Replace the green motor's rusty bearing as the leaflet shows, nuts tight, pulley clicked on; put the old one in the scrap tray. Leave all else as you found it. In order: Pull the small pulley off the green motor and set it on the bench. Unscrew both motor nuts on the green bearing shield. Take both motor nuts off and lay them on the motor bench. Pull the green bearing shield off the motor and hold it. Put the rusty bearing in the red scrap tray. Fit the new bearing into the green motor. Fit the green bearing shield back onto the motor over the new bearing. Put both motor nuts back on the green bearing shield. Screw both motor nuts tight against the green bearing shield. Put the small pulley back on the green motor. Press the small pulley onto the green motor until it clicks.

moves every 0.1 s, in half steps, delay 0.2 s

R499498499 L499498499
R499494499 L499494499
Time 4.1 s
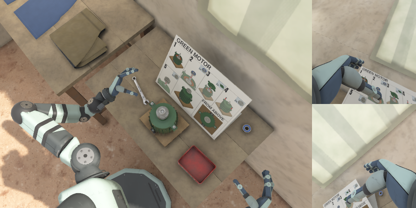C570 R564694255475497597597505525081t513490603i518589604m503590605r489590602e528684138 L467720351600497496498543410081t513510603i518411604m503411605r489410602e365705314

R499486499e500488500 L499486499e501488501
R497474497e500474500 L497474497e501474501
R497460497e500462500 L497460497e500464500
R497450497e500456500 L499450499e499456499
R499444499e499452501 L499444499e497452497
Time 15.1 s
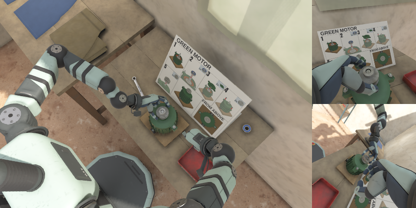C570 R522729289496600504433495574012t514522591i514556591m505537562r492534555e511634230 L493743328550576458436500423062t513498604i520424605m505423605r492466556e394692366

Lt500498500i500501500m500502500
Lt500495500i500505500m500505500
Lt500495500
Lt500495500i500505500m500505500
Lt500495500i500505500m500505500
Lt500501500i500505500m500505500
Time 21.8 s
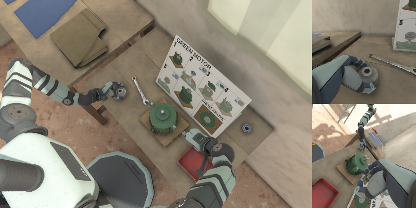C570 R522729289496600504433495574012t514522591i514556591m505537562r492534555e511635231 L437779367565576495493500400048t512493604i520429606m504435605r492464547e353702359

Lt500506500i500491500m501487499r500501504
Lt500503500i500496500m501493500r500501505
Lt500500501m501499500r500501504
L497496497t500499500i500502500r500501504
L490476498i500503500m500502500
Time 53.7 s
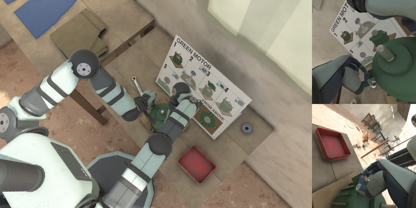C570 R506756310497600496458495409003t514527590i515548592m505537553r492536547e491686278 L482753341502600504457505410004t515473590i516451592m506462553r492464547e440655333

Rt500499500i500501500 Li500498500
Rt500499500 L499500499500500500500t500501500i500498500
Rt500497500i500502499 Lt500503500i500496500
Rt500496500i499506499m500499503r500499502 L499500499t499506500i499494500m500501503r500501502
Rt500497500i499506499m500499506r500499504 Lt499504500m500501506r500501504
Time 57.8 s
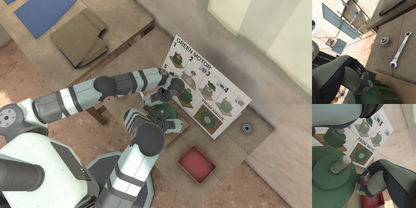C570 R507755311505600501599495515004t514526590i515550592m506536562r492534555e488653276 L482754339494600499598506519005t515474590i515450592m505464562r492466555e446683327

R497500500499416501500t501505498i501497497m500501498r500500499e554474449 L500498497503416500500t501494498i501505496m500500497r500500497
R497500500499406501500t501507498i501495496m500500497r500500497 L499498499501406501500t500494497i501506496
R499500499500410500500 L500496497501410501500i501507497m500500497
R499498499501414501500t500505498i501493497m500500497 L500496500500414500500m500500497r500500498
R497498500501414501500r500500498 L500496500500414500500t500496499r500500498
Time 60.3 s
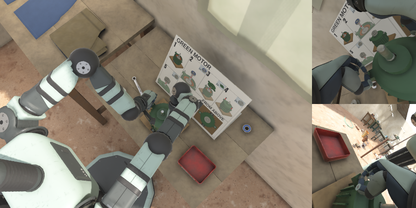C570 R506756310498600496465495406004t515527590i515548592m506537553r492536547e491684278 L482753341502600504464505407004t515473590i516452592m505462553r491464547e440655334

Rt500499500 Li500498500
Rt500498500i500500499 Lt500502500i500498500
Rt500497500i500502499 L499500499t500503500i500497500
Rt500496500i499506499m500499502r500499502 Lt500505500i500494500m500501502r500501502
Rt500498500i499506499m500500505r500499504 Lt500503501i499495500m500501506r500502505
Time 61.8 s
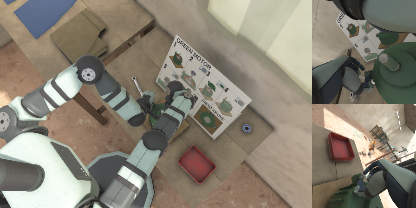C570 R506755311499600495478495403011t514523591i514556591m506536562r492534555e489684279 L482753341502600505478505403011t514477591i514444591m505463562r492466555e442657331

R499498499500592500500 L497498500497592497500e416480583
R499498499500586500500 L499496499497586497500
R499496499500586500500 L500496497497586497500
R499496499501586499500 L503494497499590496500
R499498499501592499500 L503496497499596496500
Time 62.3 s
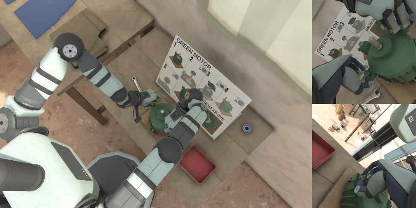C570 R506755311495600497413495451011t514523591i514556591m506536562r492534555e501678271 L482754341503600502414504450011t514477591i514444591m505463562r492466555e425650348

R500498497501604501500 L501498499497606497500
R501498499501614501500 L500498497497616497500
R503498497501618499500 L500498497497620497500
R503500497501616499500e515440449 L500498497497618497500
R503498497501618499500 L499500496497618497500
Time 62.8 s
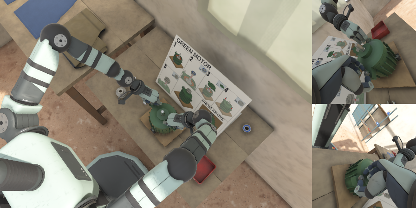C570 R506755312495600501408495540011t514523591i514556591m506536562r492534555e509660260 L483753341504600498408505539011t514477591i514444591m505463562r492466555e415652356

R500498497501618499500 L499500496499620499500
R500498497501616499500 L496500496499618499500
R500500497501612499500 L494498497499612499500
R499498499501600499500 L494500497500600500500
R497500500500590497500 L494500500500590500500
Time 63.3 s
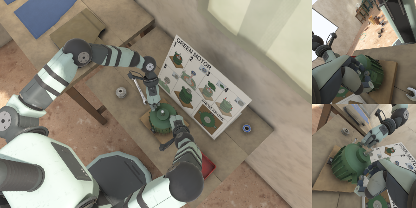C570 R507755311499600504491496600011t514523591i514556591m506536562r492534555e510647251 L483753340501600495492505600011t514477591i514444591m505463562r492466555e430665349

R497500500500586497500 L494498497500584500500
R497498500500584497500 L493498498500582500500e535542450
R497498500501586499500t500501500i500499500 L496498498500586500500t500499500i500501500
R497500500500596500500t500505500i500495500 L494500497500594500500t500495500i500505500
R497502500499602499500 L494502497500598500500
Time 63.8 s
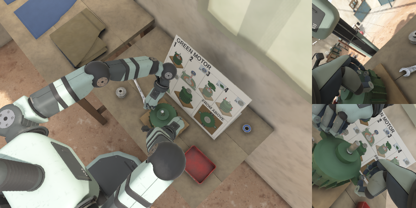C570 R507755311503600503569496572011t514523591i514556591m506536562r492534555e499645264 L482753340497600496570505572011t514477591i514444591m505463562r492466555e441678336

R496502498500570497500i500495500 L496500498500566500500i501505500
R496502498500526497500t500498499i500495500 L496498498500522500500t500503500i501505500
R499502499499500499500i500495500 L496498498500496500500i501505500
R499502501499488501500i501495500 L497500497500486500500i500505500
R499500501499456501500t500501500i500499499 L497500497500456500500t500498499i500501499
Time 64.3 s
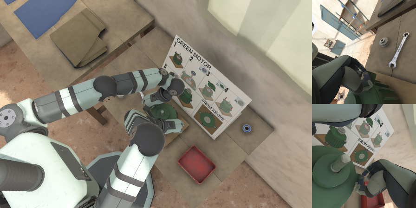C570 R507755310505600501598495517005t514526591i515550592m506536562r492534555e488652276 L482753340495600499599505516005t514474591i515450592m505463562r492466555e447682326

R499500499499418501500t501504499i501497497m500500498r500500498e552474450 L500498497503420500500t500495498i500503497m500500498r500500498
R497500500500404500500t501507498i501495496m500500497 L500498497503404500500t501493497i501505496m500500497
R499498499501412501500r500500497 L500496497501410501500r500500497
R499498499501416501500i501494497m500500497 L500496497500416500500i501507497m500500497
R499496501501414501500t500505498m500500497r500500498 L500496500500414500500t500495499r500500498
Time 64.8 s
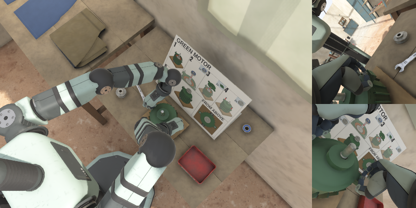C570 R507756311504600502578496562004t515526590i515548591m506536561r492534554e496647267 L482754340496600497579505562004t514474590i515451591m505463560r492466554e443680334

R499496501500412500500r500500498 L500496500501412501500m500500497r500500498
R499496501501404501500m500500497r500500498 L500496500501406501500r500500498
R497496500501394501500 L500496500503396500500m500500497r500500498
R497496500501386501500m500500497r500500498 L499496501503388500500r500500498
R497496500500380500500t500506497i501493497 L499496501500382500500e431448544
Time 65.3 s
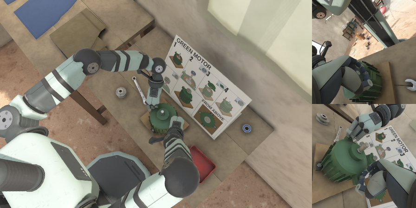C570 R507756312500600504510496599003t515526590i515548591m506536556r492534551e509646252 L482754340499600495509505599003t515473590i515451592m505463556r492466550e433668347

R497496500500380500500 L499496501500382500500m500499498r500499498
R496496498500382500500m500501499r500501498 L497496503501386501500
R497498497499382501500 L497496503501384501500e461474515
R497498497497382500500 L497498503501384501500
R497496497499388499500 L496498501503390503500r500499499
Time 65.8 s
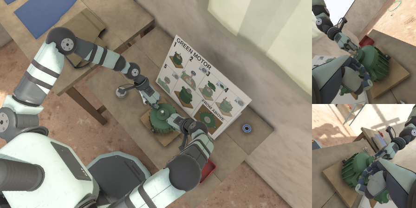C570 R506755312496600504418495557003t515526590i515547591m506537553r492534548e510657257 L483754340504600497418505557004t515473590i515451592m505462553r492465548e417654356

R497496497499398499500t500507497r500501500 L496498501503400503500e533486474
R497498497499408499500 L496500501504408502500
R499496499499412499500 L494502500504414502500i502508495
R499496499499414499500 L494502500501414501500
R497496497499414499500 L494502500501412501500i501507496
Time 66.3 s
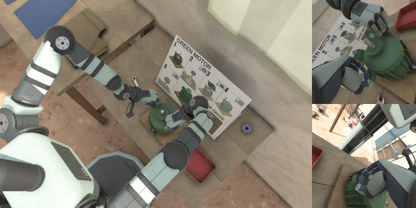C570 R506756311495600499406495465003t515527590i515548592m506537553r492536547e503676269 L483753341504600502406505465003t515473590i515451592m505462553r492464546e420649352

R497496497499402499500 L497502500503402503500i501507496
R497496497499396499500t500504498i501494498 L496500498503396503500t500497499i501506497
R497496500497428497500t500502499i500498499 L496500498503426500500t500498499i501502499
R497496500499470496500t500499500i500501500 Lt500499500i500499500
R497496500500494497500 Lt501500500
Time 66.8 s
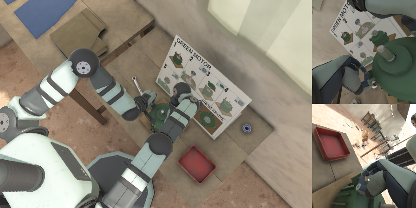C570 R506756310497600496465495406003t514527590i515548592m506537553r492536547e491684278 L482753341502600505465505407004t515473590i516452592m505462553r492464546e440655334

Rt500499500 Li500498500
Rt500499500i500500499 Lt500501500i500498500
Rt500497500i500502499 Lt500503500i500497500
Rt500495500i499506499m500500502r500499502 Lt500506500i500496500
Rt500497500i499507499m500500505r500499504 Lt500506500
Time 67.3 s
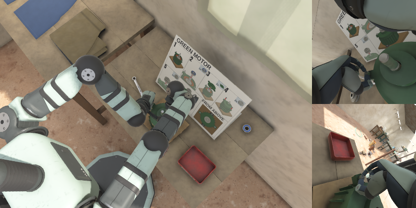C570 R506755311499600495478495403006t514526590i515551592m506537553r492536547e489685279 L482753341501600505477506403006t515474590i516450592m505462553r492464546e442657331

Rt500499500i499504500m500499506r500499504 Lt499502500i499496500m500501503r500501503
Rt500501500i500501500m500499506r500499505 L497498497t500498500m500500505r500502505
Ri500499500m499500504r500499504 L497496497t500497500m500500505r500502506
R496496496m499500503 L499496499m500500505r500501505
Rr500500502 Lm500501504r500500504
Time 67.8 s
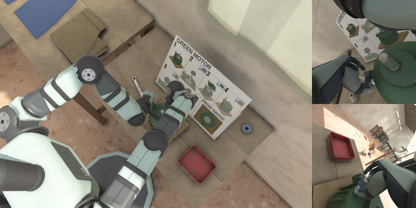C570 R506755311499600495478495403011t514523590i514557592m506536560r492534553e489685279 L482753341501600505477505403012t515478590i515444592m505463556r492466550e442657331

Rm500500501 Lm500501504
hold
Lr500500501
R499498496500506500500 L499498499500502500500
R499498499500538500500 L499498499500520500500
R499498499500576500500 L499498499500540500500
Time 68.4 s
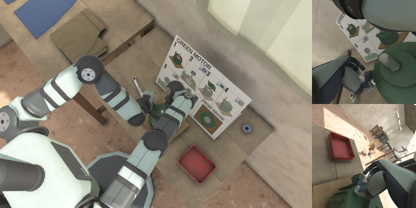C570 R506755311499600495478495403011t514523590i514556591m505536562r492534555e489684279 L482753341501600505477505403010t515477590i515444592m505464562r492466555e442657331

R499498499500598500500 L499498499499552499500
R500498497501602499500 L499498499499556499500
R499498499501602499500 L499498499499556499500
R499496499500602500500 L499498499499554499500
R499498499501600501500 L499498499499554499500
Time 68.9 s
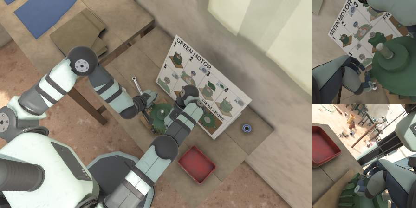C570 R506755311496600496423495436011t514523590i514556591m505536562r492534555e498680273 L482753341503600505445505417010t515477590i515444592m505464562r492466555e436652337

R499498499503602500500 L499498499497556500500
R499498499503602500500 L499498499499556499500
R500496500500604500500t500501500i500499500 L497498497499556499500t500499501i500502500
R500500500500602500500t500504500i500495500e519446454 L499500499499556499500t500496501i500505500
R501502499501596499500 L501500499499554499500i500505500
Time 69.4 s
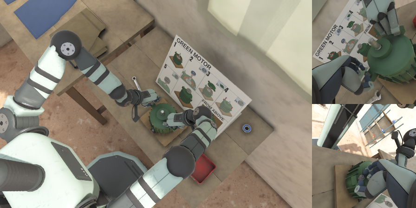C570 R506755312495600501403495525011t514523590i514556591m505536562r492534555e508663262 L482753341504600502411505454010t515477590i515444592m505464562r492466556e424649349

R500500497503560500500i501495500 L501500499500534497500t499496500i500505500
R499498499503518500500t500498500i500495500 L499500499500508500500t500498500i501505500
R499500499501496499500i500495500 L499500499500496500500i501505500
R499500499500488500500i500495500 L499500499500492500500t500502499i500501499
R497500500500458500500t501500500i500499499 L496500498500476500500t500499498i500503498m500500499r500500499
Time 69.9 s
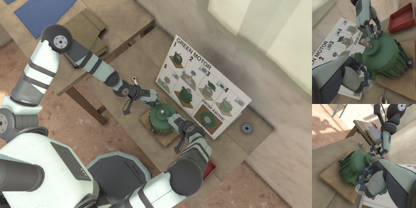C570 R506755312496600504438495578005t514526590i515551592m505536562r492534555e511653253 L482753341505600501401505486003t514473591i515450592m505464562r492466556e417650354

R496500498500422500500t501503499i501497498m500500499r500500499 L496500498500458503500t501496497i501505497m500500497r500500497
R497500497500404500500t501506498i501495497m500500497r500500497 L496500498501448501500i501506497
R497498497500400500500t500506498i501494497 L496500498501446501500t500495498i501507496m500500497
R496498496500402500500t500506498i501493497m500500497 L496500498501448501500m500500497r500500498
R496498496500400500500m500500497r500500498 L496500498501446501500r500500498
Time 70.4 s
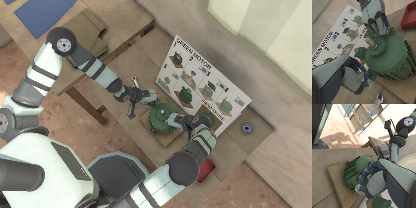C570 R506755312495600502408494539004t515526590i515548592m505536561r492534554e509661260 L482753341504600502408505460003t515472589i515451592m505464560r492466553e422649350

R496498496499402499500r500500498 L496500498503446500500m500500497r500500498
R497498497499400499500m500500497r500500498 L497500500503446500500r500500498
R499498496500402500500r500500498 L497500500501448501500
R499498496500402500500 L499500499500448500500i501507497m500500498r500500498e535528467
R499498496499400499500m500500498r500500498 L499500499501446501500
